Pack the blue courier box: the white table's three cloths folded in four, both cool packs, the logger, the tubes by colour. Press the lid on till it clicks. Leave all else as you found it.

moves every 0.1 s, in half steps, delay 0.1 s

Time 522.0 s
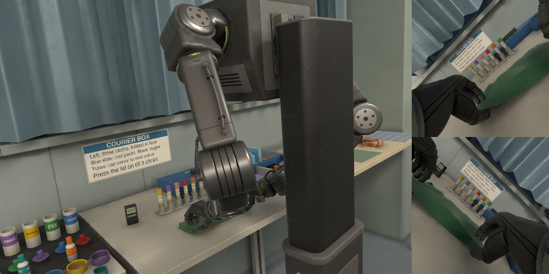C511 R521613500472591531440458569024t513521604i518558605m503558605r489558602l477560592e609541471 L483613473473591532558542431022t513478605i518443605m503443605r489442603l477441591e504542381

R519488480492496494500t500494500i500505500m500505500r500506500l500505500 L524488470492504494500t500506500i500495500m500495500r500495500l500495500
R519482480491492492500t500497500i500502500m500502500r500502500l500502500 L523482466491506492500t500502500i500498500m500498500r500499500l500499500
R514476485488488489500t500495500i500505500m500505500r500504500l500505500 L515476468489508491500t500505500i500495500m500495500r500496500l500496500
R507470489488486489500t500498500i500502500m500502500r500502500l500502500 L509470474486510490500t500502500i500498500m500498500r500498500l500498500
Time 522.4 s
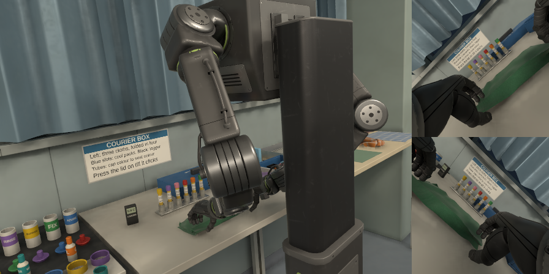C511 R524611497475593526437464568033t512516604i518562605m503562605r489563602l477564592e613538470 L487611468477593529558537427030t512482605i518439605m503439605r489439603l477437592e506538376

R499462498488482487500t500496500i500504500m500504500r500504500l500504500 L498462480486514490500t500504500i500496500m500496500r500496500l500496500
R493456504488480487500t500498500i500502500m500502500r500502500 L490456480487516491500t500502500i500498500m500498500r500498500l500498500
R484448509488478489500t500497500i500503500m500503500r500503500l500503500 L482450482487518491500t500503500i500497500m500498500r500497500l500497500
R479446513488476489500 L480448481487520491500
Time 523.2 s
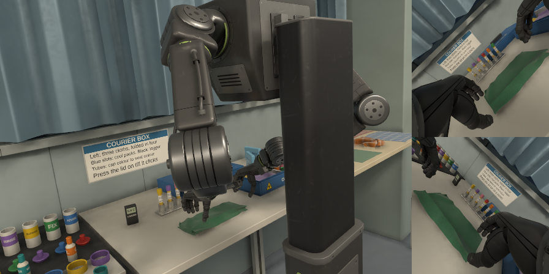C511 R521598498483598512421479557043t512511604i518567605m503568605r489568602l477569592e618537481 L484599462489598519548522415039t512487605i518434605m503435605r489434603l477432592e492531365

L499496498499502498500
hold
R500500500
hold
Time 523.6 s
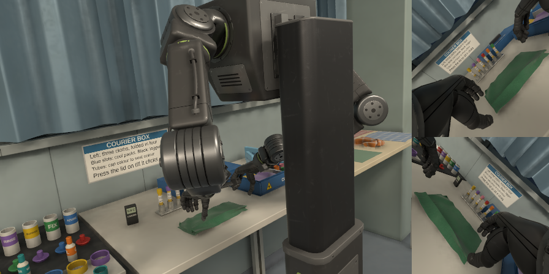C511 R521598498483598512420479557044t512511604i518567605m503568605r489568602l477569592e619537482 L484598462490598519547521415039t512487605i518434605m503435605r489434603l477432592e491531365

L499500502t500502500i500499500m500498500r500499500l500499500
L499500511496498499500
L500502519491496497500t500502500i500498500m500498500r500498500l500498500
L500506535485492492500t500503500i500497500m500497500r500497500l500497500
L502512547479490487500
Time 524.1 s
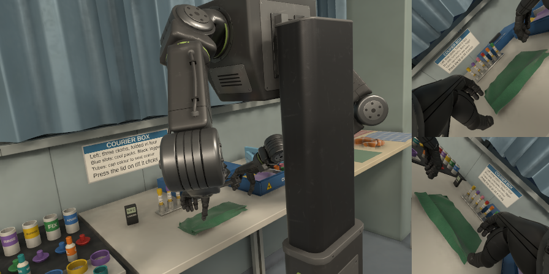C511 R521598498483598512420479557044t512511604i518567605m503568605r489568602l477569592e619537482 L484598464491598515549518415044t512489605i518432605m503432605r489432603l477430592e490533367

L505520557479488486500t501504500i500496500m500496500r500496500l500498500
L510526560479488486500t501502500i500498500m500498500r500498500l500498500
L514532559481488487500t500504500i500496500m500496500r500496500l500498500
L517538555484488490500m500498500r500498500l500497500
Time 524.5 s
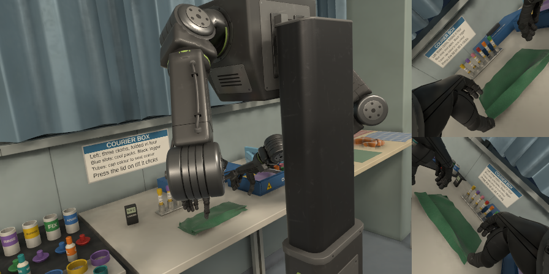C511 R521598498483598512420479557044t512511604i518567605m503568605r489568602l477569592e619537482 L485602472498600504556504417051t513493605i518429605m503429605r489428603l477427592e492542378

L520546550489486493500t500504500i500496500m500496500r500496500
L522554545494486495500l500498500
L527556527497490497500l500498499
L531552505
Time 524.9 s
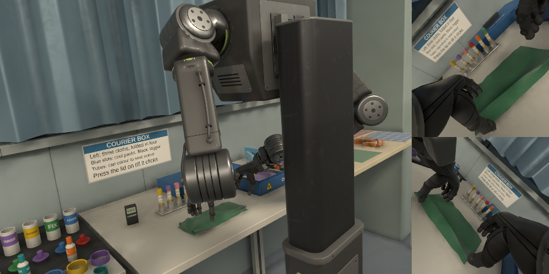C511 R521598498483598512420479557044t512511604i518567605m503568605r489568602l477569592e619537482 L489610479501600499562499421058t513496605i518425605m503425605r489424603l477425592e497547388

L540536475
L551520453500498500500e528482468
L555508439
L551502441l499498499
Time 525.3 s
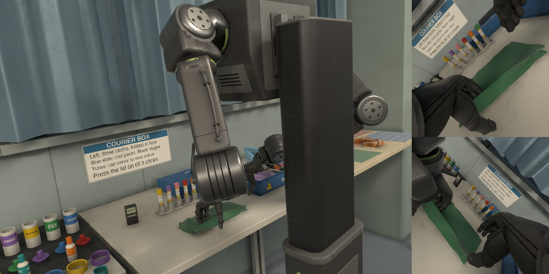C511 R521598498483598512420479557044t512511604i518567605m503568605r489568602l477569592e619537482 L496615474501600499563498422059t513496605i518425605m503425605r489424603l478425592e502545386

L533490452501502502500
L513478467502506501500t500499500i500501500m501502500r501502500l499499500
L489456472505512503500t500495500i500504500r501507500l499503500
L473440473507518504500t500499500i500501500m500501500r500501500l499500500
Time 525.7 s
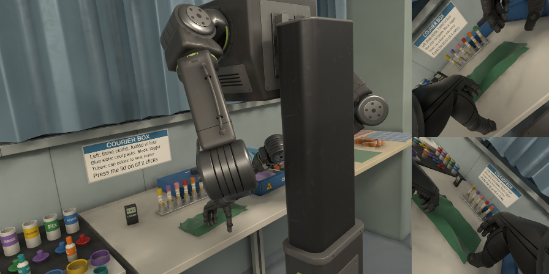C511 R521598498483598512420479557044t512511604i518567605m503568605r489568602l477569592e619537482 L499612468500600500561500420056t513495605i518426605m504426605r490427603l477427592e503541379

L462432472508520506500l500498499
L458436471508522506500
L454440474508520506500
L452444479507520504500l500499500
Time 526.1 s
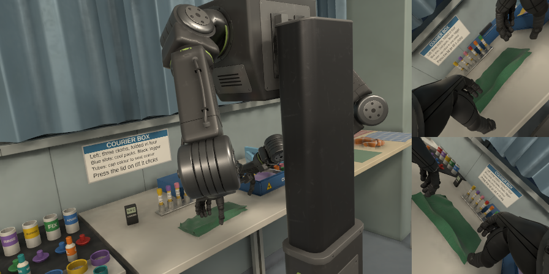C511 R521598498483598512420479557044t512511604i518567605m503568605r489568602l477569592e619537482 L493602463497600504552505414056t513495605i518426605m503426605r489426603l477425591e494536371

L447448483507522504500
L442450486507522504500
L436452490507522504500
L433454493507522504500e393456485
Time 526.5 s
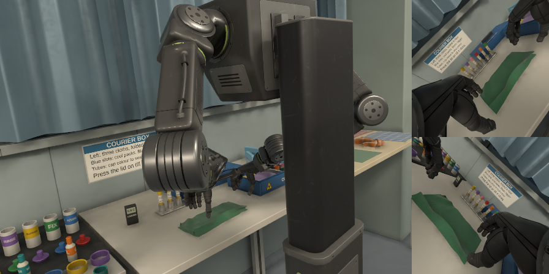C511 R521598498483598512420479557044t512511604i518567605m503568605r489568602l477569592e619537482 L485594461496600509541510409056t513495605i518426605m503426605r489426603l477424591e480530366

L432460496505522503500e391452492
L432464498505522503500
L441472499504518501500
L456480499504514501500
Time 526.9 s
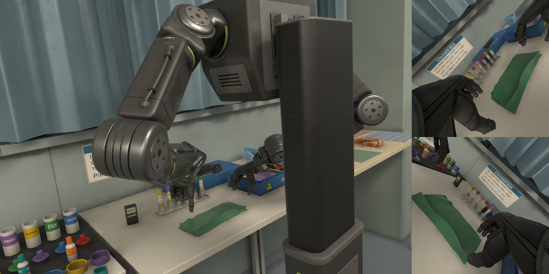C511 R520598498483598512420479557044t512511604i518567605m503568605r489568602l477569592e619537482 L474588460496599512530513406056t513495605i518426605m503426605r489426603l477424591e464523364

L473488500
hold
hold
hold
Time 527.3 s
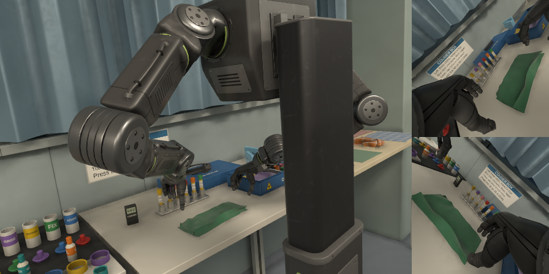C511 R520598498483598512420479557044t512511604i518567605m503568605r489568602l477569592e619537482 L471587460496599514527514405056t513495605i518426605m503426605r489426603l477424591e460520364

hold
R495500504499494498500l500501500
R490498507498490499500t500498500i500502500m500501500r500502500l500502500
R483498512497480497500
R475496514496474495500t500498500i500502500m500502500r500502500l500502500
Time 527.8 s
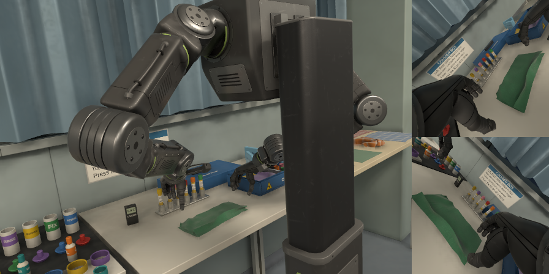C511 R520598499483598511418480554045t512510604i518568605m503568605r489569602l477571592e618537485 L471587460496599514527514405056t513495605i518426605m503426605r489426603l477424591e460520364

R467496516496466495500
R463496517496462493500t501498500i500502500m500502500r500502500
R463496517496460493500
R465498515498460492500t500498500m500502500l500501500
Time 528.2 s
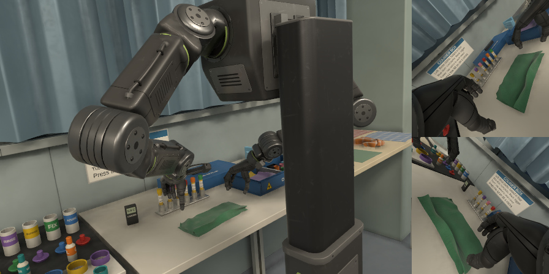C511 R515597501485599506410483540049t513509604i518570605m503570605r489571602l477573592e614539499 L471587460496599514527514405056t513495605i518426605m503426605r489426603l477424591e460520364

R466498512498460492500
R469498507498460492500 L500498500
R471498502498460492500l499501500
R474498497498460494500l499500500
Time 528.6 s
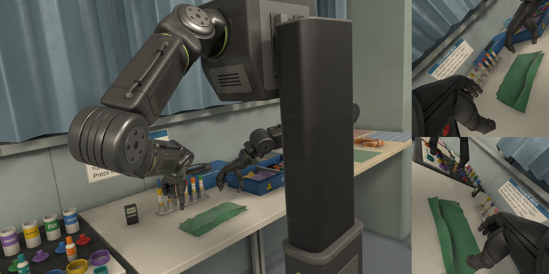C511 R509597502488599503403488519051t513507604i518571605m503572605r489572602l477574592e608539513 L471587460496599514527514405056t513495605i518426605m503426605r489426603l477424591e460520364

R475500493498458494500
R478502490498458494500
R478504488498458494500
R477506486500458494500
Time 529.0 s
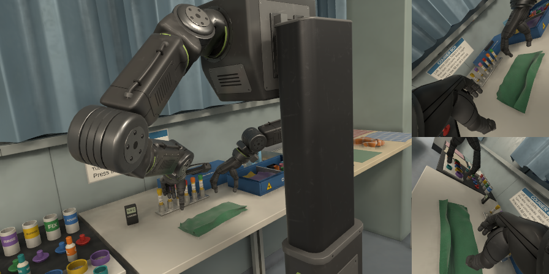C511 R505597501491600500400491497052t512507604i518571605m503572605r489572602l476574592e602538523 L471586460496599514527514405056t513495605i518426605m503426605r489426603l477424591e460520364

R474510485500458494500
R474512485500456494500
R476514484501458496500
R476516484501458496500
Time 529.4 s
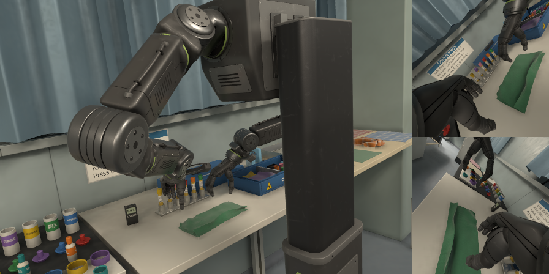C511 R502599499495600499403495475052t512507604i518571605m503572605r489572602l476574592e593537531 L470586460496599513527514405056t513495605i518426605m503426605r489426603l477424591e460520364

R478520484501460496500
R481522485501460496500 L502500499
R483526486501462496500
R486532488501464498500
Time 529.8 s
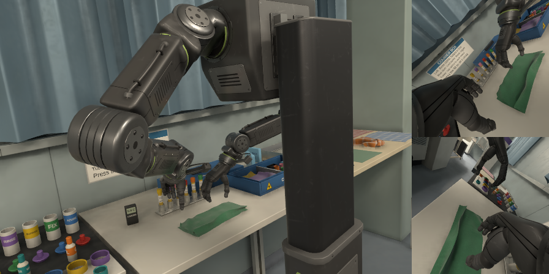C511 R498602497498600498411497454052t512507604i518571605m503572605r489572602l476574592e583535537 L470587460496599513527514405056t513495605i518426605m503426605r489426603l477424591e460520364

R490546488501468498500
R493558490501472498500
R495560491501478498500
R496550493502484499500
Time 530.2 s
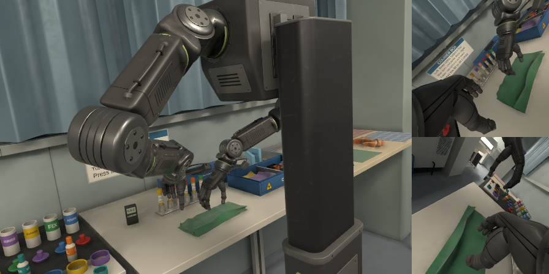C511 R496610495499600499420499440052t512507604i518571605m503572605r489572602l476574592e574535538 L470587461496599513527514405056t513495605i518426605m503426605r489426603l477424591e460520364

R499532496
hold
hold
hold
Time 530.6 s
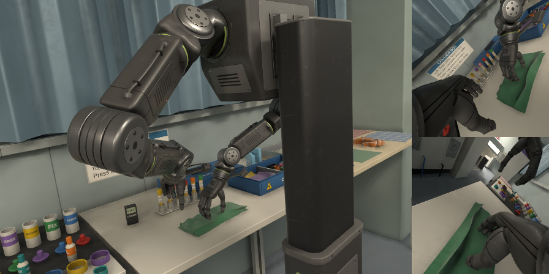C511 R496615494500600499424499436052t512507604i518571605m503572605r489572602l476574592e572536538 L470587461496599513527514405056t513495605i518426605m503426605r489426603l477424591e460520364

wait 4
R504498499
hold
hold
hold
R502500499
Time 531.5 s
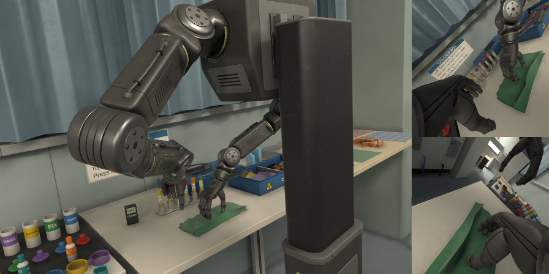C511 R496615494500600499424499436052t512507604i518571605m503572605r489572602l476574592e572536538 L470587461496599513527514405056t513495605i518426605m503426605r489426603l477424591e460520364

R502502499
R502506499
R502508499
R501508498
R501508498
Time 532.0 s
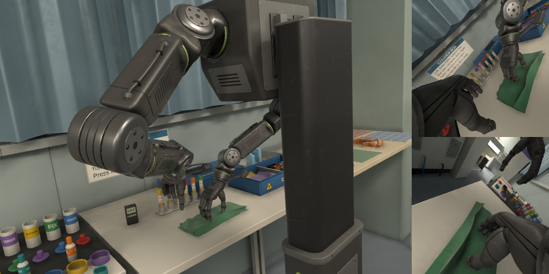C511 R496616494500600499424499436052t512507604i518571605m503572605r489572602l476574592e571536537 L470587461496599513527514405056t513495605i518426605m503426605r489426603l477424591e460520364

R501506498
R502508499
hold
Rm501501500
hold
Rt501501500
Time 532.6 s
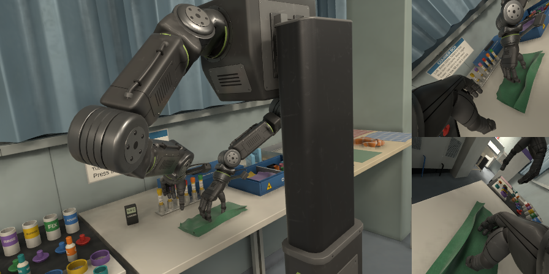C511 R496617494500600500424499436052t512506604i518571605m504571605r489572602l476574592e571536537 L471587460496599514527514405056t513495605i518426605m503426605r489426603l477424591e460520364

Rt501502501
Rm500501501
Ri499501500
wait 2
R504506501t500501500i500499500r500499500l500499500
Rt500505500i500496500m500499500r500494500l500494500
Rt501512499i500493500m500497500
Rt501520497i500489499m500494499l500496499
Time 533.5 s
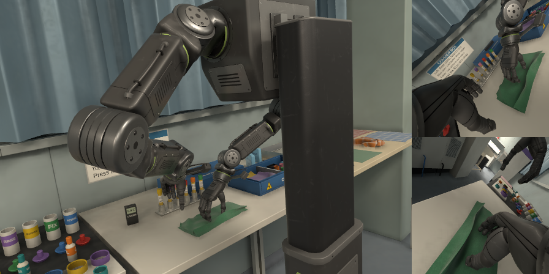C511 R496617494500600500424500436050t512507605i517569605m503571605r489568602l477569592e571536537 L470587460496599514527514405056t513495605i518426605m503426605r489426603l477424591e460520364

R502506499498500501500t502522497i500489499m500492499r500496500l500497500
Rt501517497i500489499m500491500r500493500l500494500
Rt501508499i500492499m500492500r500492500l500492500
Rt500501500m500494500r500492500l500491500
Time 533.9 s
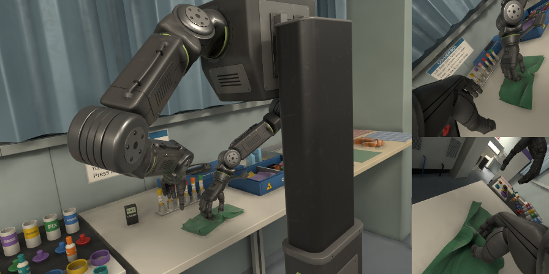C511 R496617494499600499424499435017t514529602i517557604m504561604r489561602l477563592e571536537 L470587460496599514527514405056t513495605i518426605m503426605r489426603l477424591e460520364

R505506503t500497501i500498500m500497500l500495500
R505506503500500500500t499493502i500502501m500501501r500501500l500501500
Rt499491502i501504501m500502501r500504500l500504500
Rt499491502i501505501m500503501r500504500l500504500
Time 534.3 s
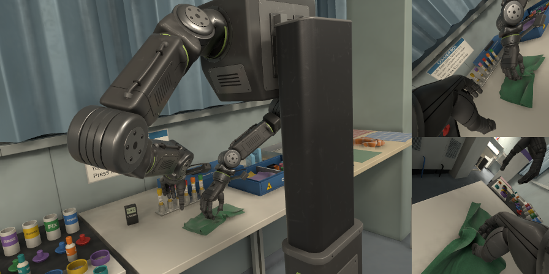C511 R496617494499600498424498435017t513527603i517555604m504558604r489557602l477558592e571536537 L470587460496599514527514405056t513495605i518426605m503426605r489426603l477424591e460520364

R502508501500500500500t499494502i500502501m500500501r501500500l500500499
Rt500499501m500500501r500495500l500495500
R502506501t500507499i500497500m500498500
Rt501514496i500493498m500496499r500496500l500496500
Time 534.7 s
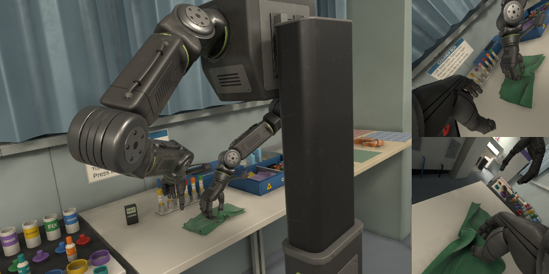C511 R496617494499600498424498435018t513526603i517556605m504558605r489555602l477557592e571536537 L471587460496599514527514405056t513495605i518426605m503426605r489426603l477424591e460520364

Rt502517494i500491497m500495498
Rt501513495i500492498m500496499r500498500l500498500
R504506501m500497500r500498500
Rl500498500
R504506501500500500500t502509497i499493499m500497500r500498500l500498500
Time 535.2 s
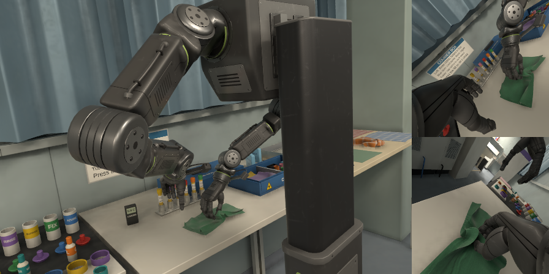C511 R496617494499600498424498435004t512536601i518552604m504553604r489552602l477553592e571536537 L471587460496599514527514405056t513495605i518426605m503426605r489426603l477424591e460520364

Rt502509497i499492498
Rt502510497m500497500r500498500l500498500
R502506501500500500500t503511496i500491497m500496499r500498500l500498500
Rr500498500
Rm500496499l500499500
Rr500499500l500499500
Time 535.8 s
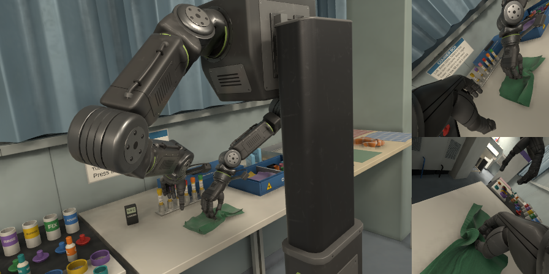C511 R496617494498600498424497435002t512537601i518551604m504552604r489548602l477550592e571536538 L471587460496599514527514405056t513495605i518426605m503426605r489426603l477424591e460520364

Rm500496499
Rt503511496r500499500
hold
Ri499491498l500499500
Rt503511495i499490497
Rm500495499r500499500
R502508501t503512495l500499500
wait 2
Ri500490497
R502504501500502500500
R502498501
R502486501m500495498r500499500
R501472502501502502500i499490496l500499500
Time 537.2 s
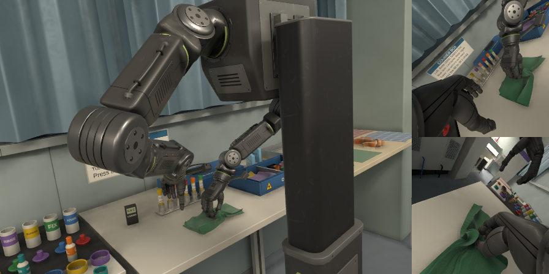C511 R496616494498600498423497436001t512537602i518550605m503551605r489547603l477548592e572536538 L470587460496599514527514405056t513495605i518426605m503426605r489426603l477424591e460520364

R499458502
R497448503t503513495r500498499
R495444506
R492442507
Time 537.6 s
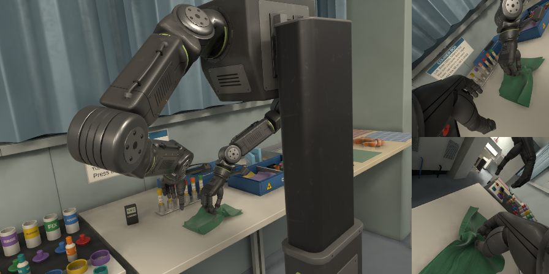C511 R496610495497600498423497436000t512537602i518550605m503550605r489547603l477547592e574534539 L470587461496599513527514405056t513495605i518426605m503426605r489426603l477424591e460520364

R490442507499500502500t503513494m500495498
R488442510i499490497
R486444510
R485444511
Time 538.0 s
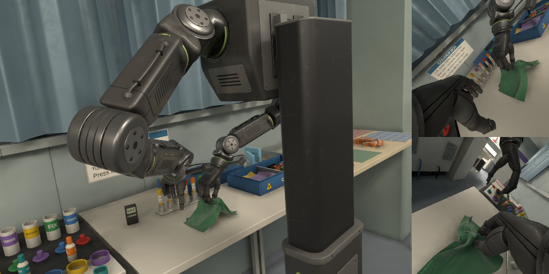C511 R494601496496600498423496436000t511537602i517550605m503550605r489547602l477547592e575531542 L470587461496599513527514405056t513495605i518426605m503426605r489426603l477424591e460520364

R483446512498500501500i500489496l500499500
R481446514t503514494m501494498r501498500
R481448514
R477448515499500502500t503514494
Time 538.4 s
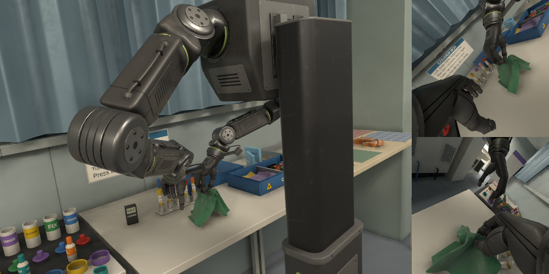C511 R491593498496600497423495436000t512537602i518550605m503550605r489546603l477547592e573529545 L470587461496599513527514405056t513495605i518426605m503426605r489426603l477424591e460520364

R477450515499502502500
R476452516
R479460515r500498499
R483468513498502501500
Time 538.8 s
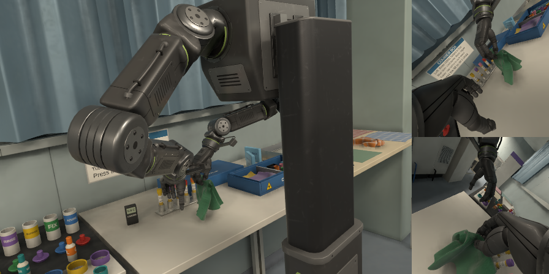C511 R487586501495600496423494437000t512537602i518550605m504550605r490546603l477546592e572526547 L470587461496599513527514405056t513495605i518426605m503426605r489426603l477424591e460520364

R490478507
R495488504
hold
R500496500501500502500
